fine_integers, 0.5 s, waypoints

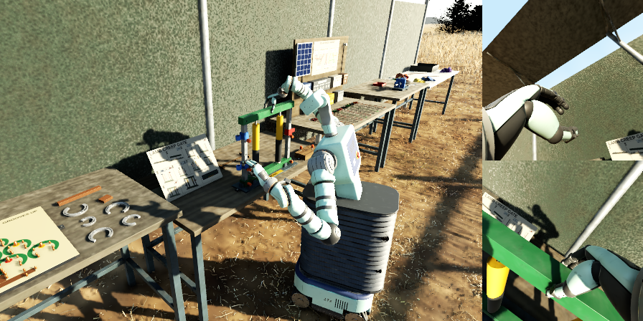R 512 -121 430, 14 24 -96, 96 -29 6, 34, tips 13 17 107, 18 64 108, 2 64 110. L 352 511 354, 89 -39 -22, -33 -24 -91, 33, tips 13 -17 104, 20 -62 105, 6 -62 105. Base. Camera -126 1500 883, 42 -81 -41, -89 -45 -2
51233,-12102,42970,-24030,-17978,-3916,3416,1272,1731,10718,1829,6411,10776,223,6403,11001,35184,51078,35363,-14690,15433,-15770,3263,1266,-1679,10449,2034,-6189,10533,577,-6214,10531,0,0,0

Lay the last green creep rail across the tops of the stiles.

51094,-12151,42492,-23902,-17856,-4049,1919,1555,4838,9931,1763,4876,10518,320,4876,10588,35140,51093,35373,-14682,15433,-15770,3273,1266,-1689,10450,2028,-6123,10530,580,-6213,10532,-3,5,2
